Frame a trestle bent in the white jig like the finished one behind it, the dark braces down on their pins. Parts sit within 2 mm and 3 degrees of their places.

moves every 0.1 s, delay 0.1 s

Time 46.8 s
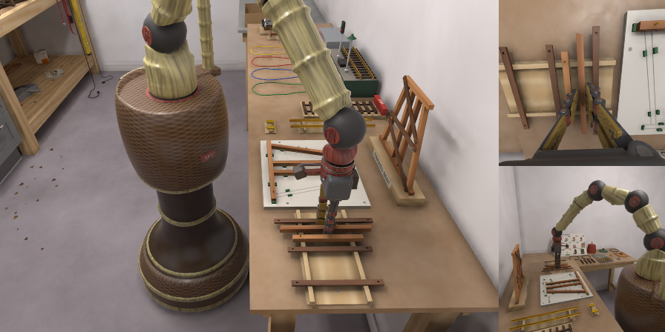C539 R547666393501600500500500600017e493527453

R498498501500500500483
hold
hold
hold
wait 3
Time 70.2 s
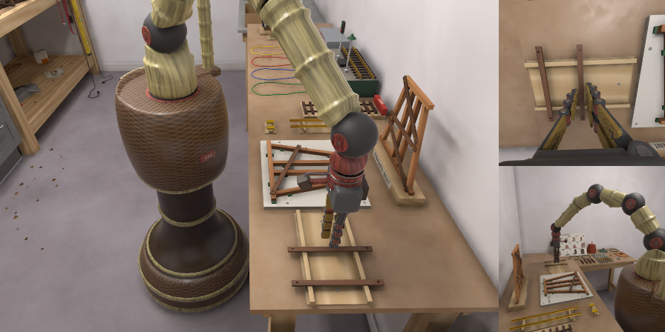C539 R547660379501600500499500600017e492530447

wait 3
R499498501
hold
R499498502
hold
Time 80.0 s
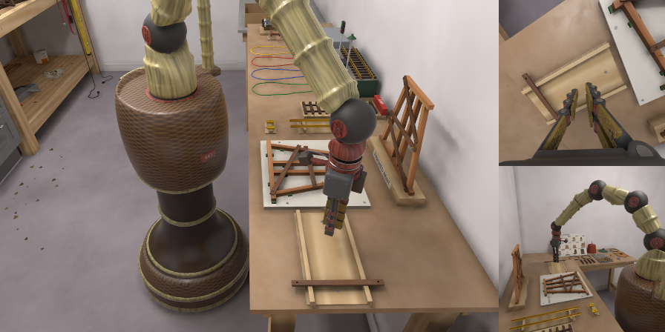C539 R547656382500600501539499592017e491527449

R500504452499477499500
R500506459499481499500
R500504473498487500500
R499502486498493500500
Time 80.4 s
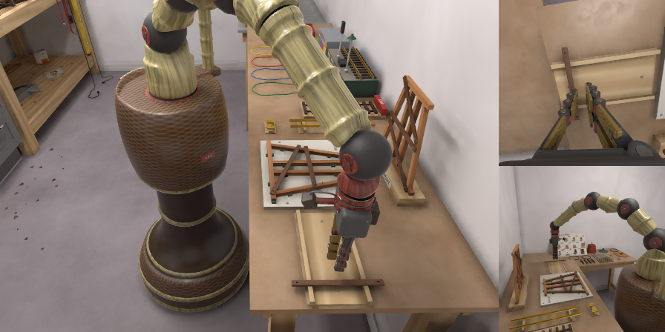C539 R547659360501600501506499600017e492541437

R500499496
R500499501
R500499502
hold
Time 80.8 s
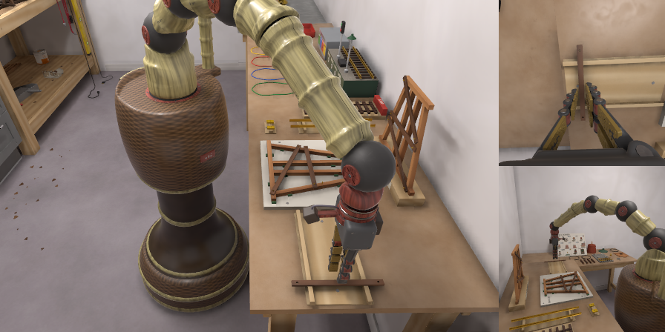C539 R547660356501600500500500600017e492544436

hold
hold
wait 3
R499498502
hold
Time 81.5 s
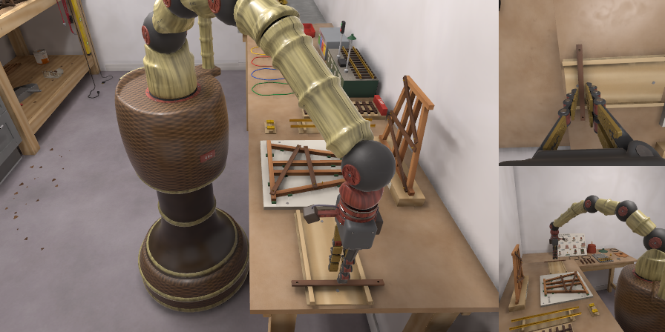C539 R547660357501600500500500600017e492544436

hold
hold
R498503500
R497507499500499500500
R497511500
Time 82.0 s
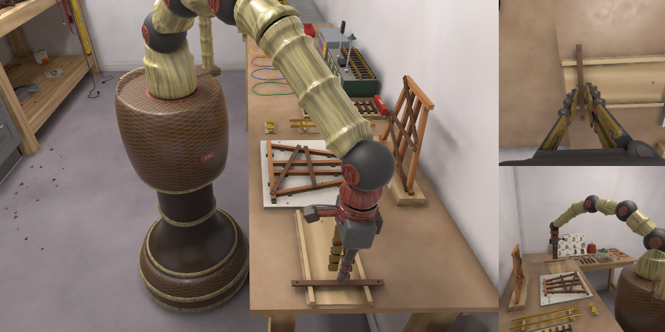C539 R547661357501600499500501600017e492544436

R499510500
R499509501
R500506501
hold
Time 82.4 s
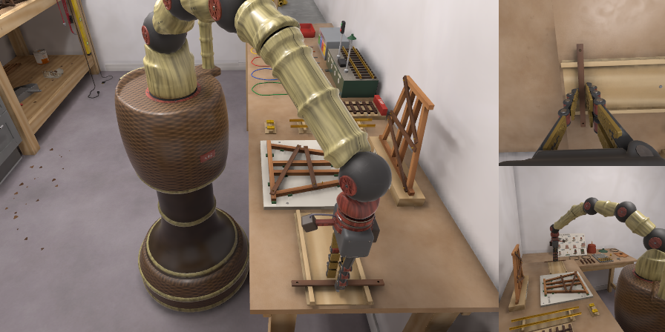C539 R547666356501600500499500600017e493547434

hold
R499498501500500500483
hold
hold
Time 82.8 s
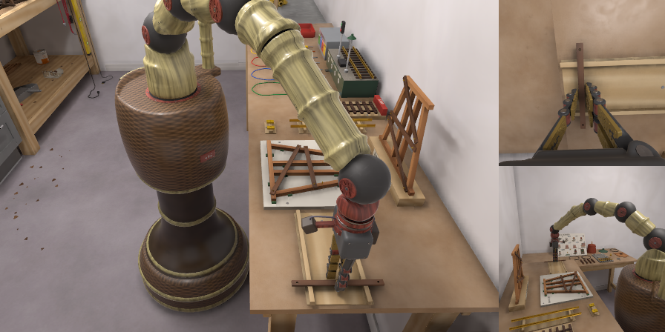C539 R547667356500600500499500600017e493548434

hold
hold
hold
hold
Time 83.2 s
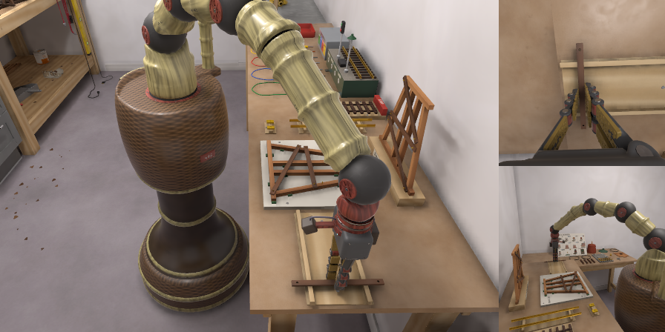C539 R547667356500600500499500600013e493548434

hold
hold
hold
R499491501
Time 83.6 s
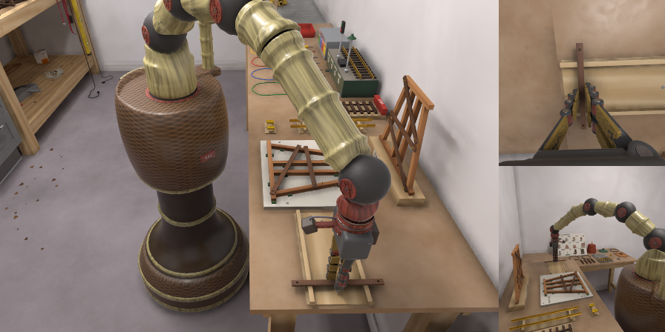C539 R547667356500600500499500600012e493548434

R499483502
R500476506500499499500
R500476514500497500500
R503483527500492500500
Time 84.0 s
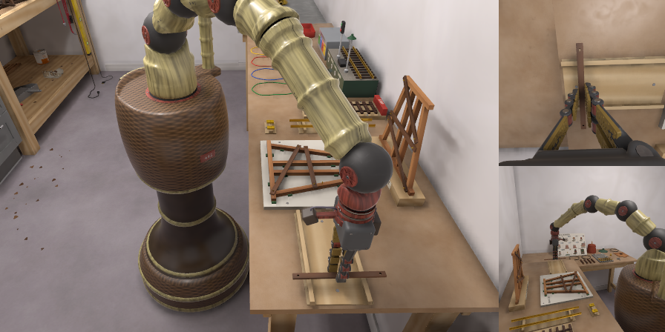C539 R547660358501600500498500600012e492544436

R505492541500488500500
R507498551500486501500
R508498554501484501500
R507499555501483500500
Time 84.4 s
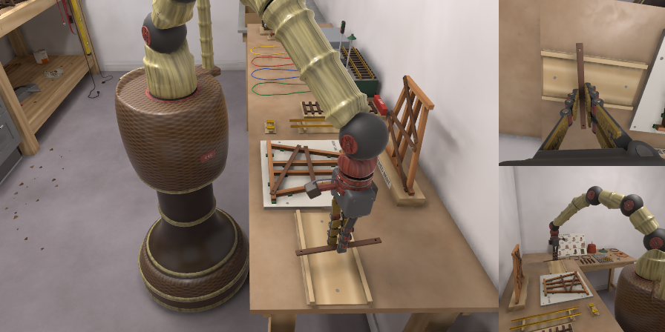C539 R550657376501600499480501598012e492532445

R507499555501484500500
R507498555501484500500
R507498555501484500500
R506499555501484500500
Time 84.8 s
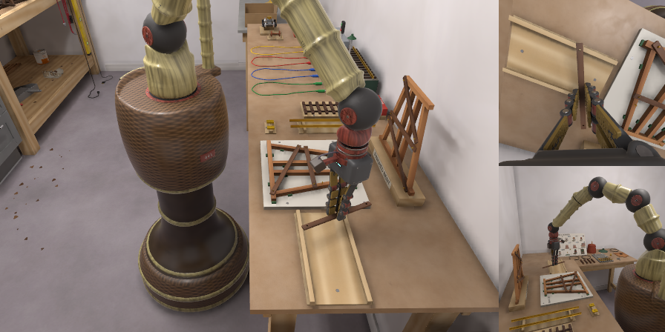C539 R554657400501600499456501590012e494523458

R506498554501484500500
R507498554500484500500
R507499554501484500500
R507500555501484500500
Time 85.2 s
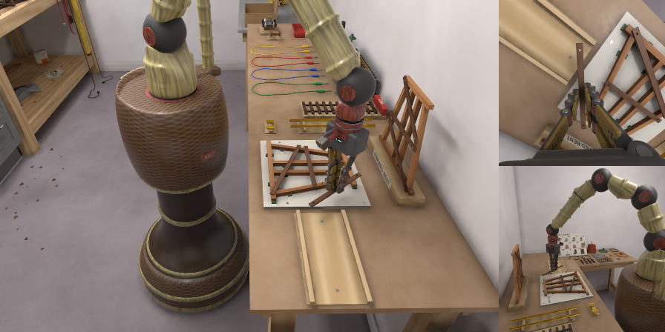C539 R558657424501600499436501576012e495516470

R507501554501484500500
R506504550501485500500
R505506543501487500500
R503505529501491499500
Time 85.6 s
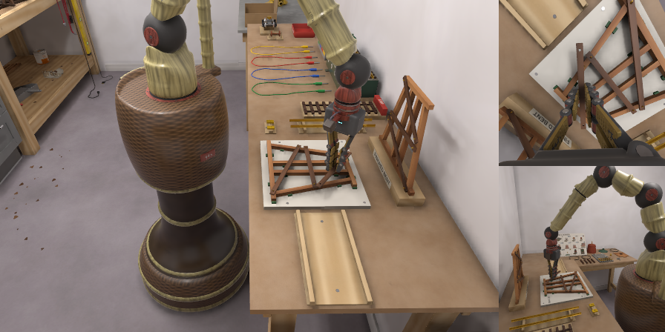C539 R562659447500600499420500559012e497513482

R501503515501495499500
R499501505
hold
R499498500500500500500
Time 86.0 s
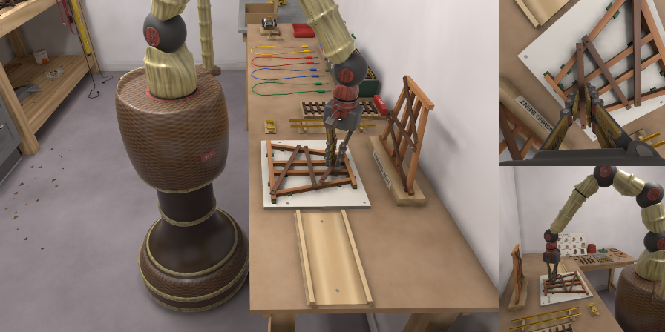C539 R562661453501600500416501554012e499513485

hold
hold
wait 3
R498499499
hold
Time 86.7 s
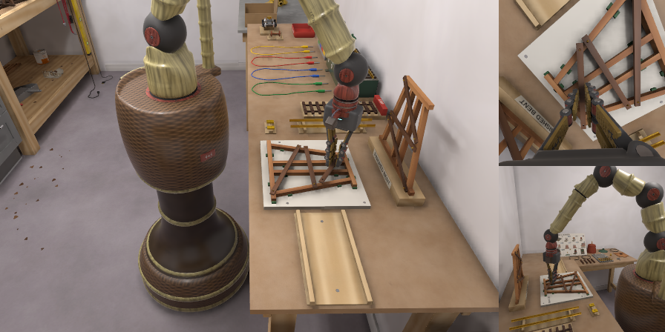C539 R563661453501600500416500554012e499513485

hold
hold
R499499501500499500500
R500500502500498500500
R500501502
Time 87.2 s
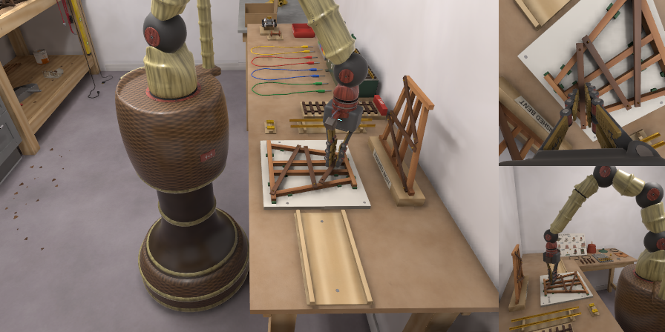C539 R562661453501600500415500553012e499513485

R499502501
R498503500
R498503500
R499503500
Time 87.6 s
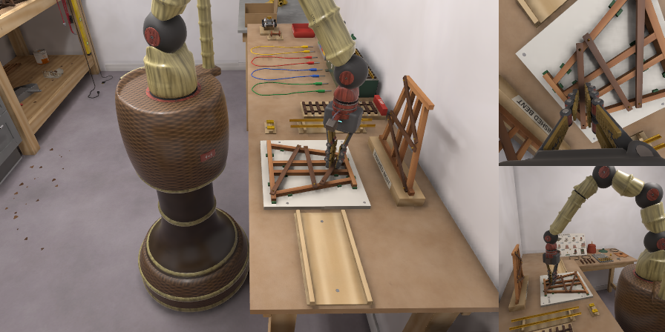C539 R563663453500600500415500552012e500514485

R499502500
hold
hold
R499499501500500500510
R499499501500500500505
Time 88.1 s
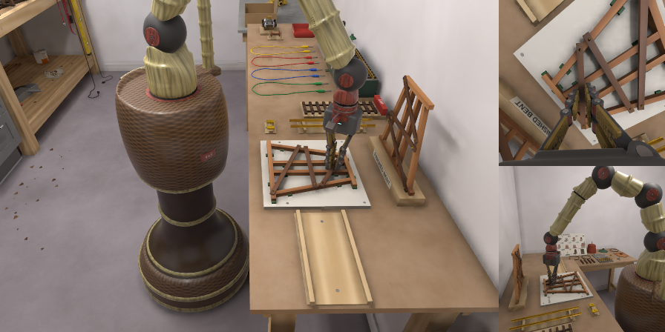C539 R563664453500600500415500552012e500515484

hold
R498499500
hold
hold
hold
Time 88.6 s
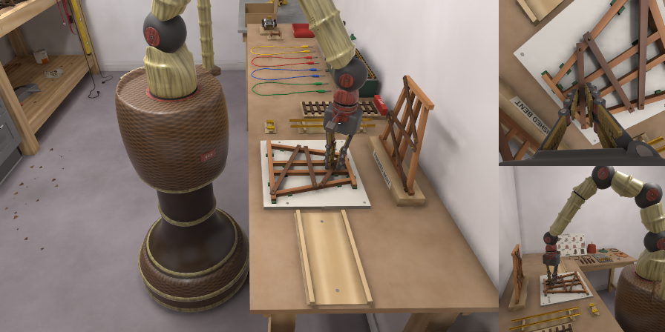C539 R563664453500600500415500552017e501515485

hold
R498493500
R498486500500500500540
R498475501500500500540
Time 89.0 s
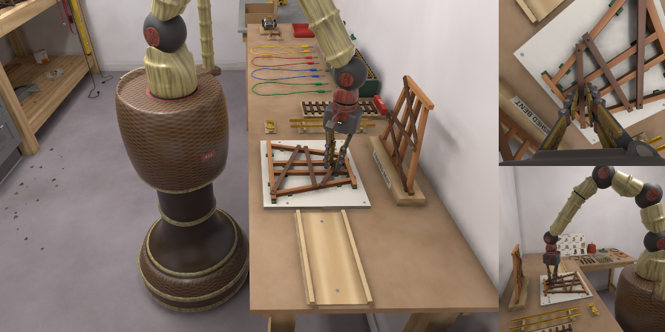C539 R563663453500600500415500552017e500515485

R495467502500500500540
R491460504500500500540
R486459507500500500540
R480462509500500500540
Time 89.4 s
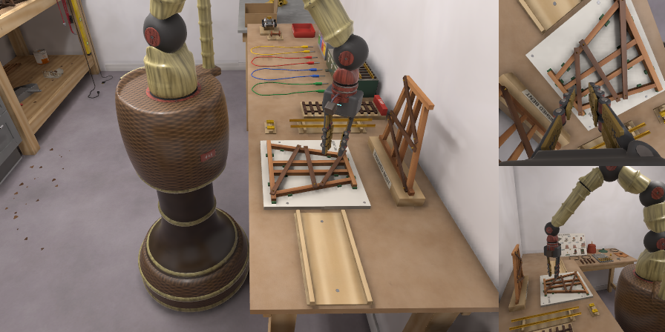C539 R560649454501600500415501552034e493507488

R475467511500500500540
R476475511500500500540
R478483511501500501540
R484490508501500501540
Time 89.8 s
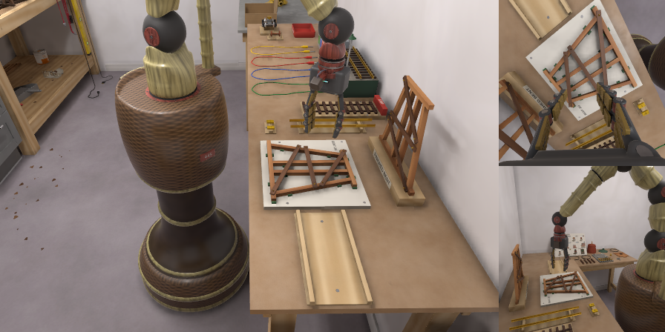C539 R551636459501600500415501552069e481497495

R490494504500500501540
R495497502500500500540
R497498501500500500540
Re507499496
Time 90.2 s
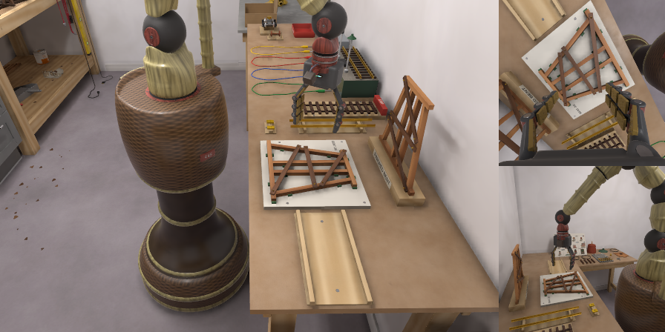C539 R547635461501600500415501552105e477495497

hold
hold
hold
hold
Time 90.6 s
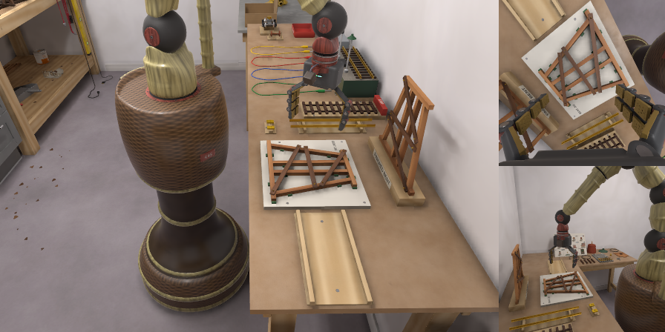C539 R547635461501600500415501552132e477494497

hold
hold
hold
hold
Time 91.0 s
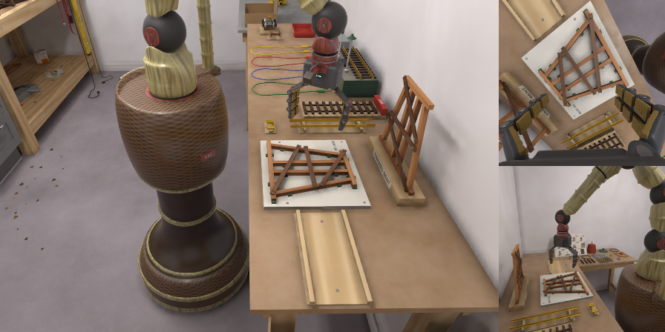C539 R547634461501600500415501552132e477494497

hold
hold
hold
hold
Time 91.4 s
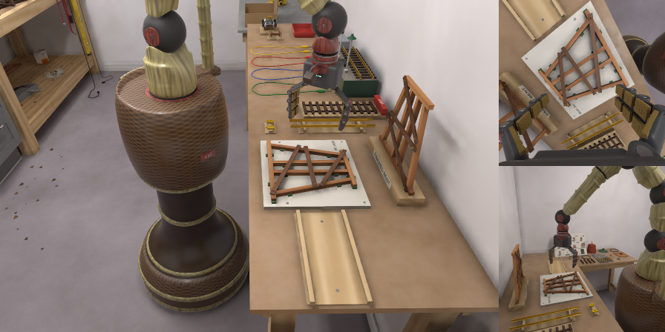C539 R547634461501600500415501552132e477494497

done
